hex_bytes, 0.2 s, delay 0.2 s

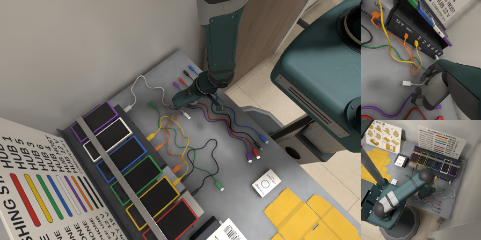R -19 688 277, -1 100 9, -99 0 -17, 11, tips 18 29 107, 18 65 107, 6 43 75. Base. Camera 719, -5 95 31, 100 5 0

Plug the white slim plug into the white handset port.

83380C83B7766B6625E30800800800800800800800800800800800800
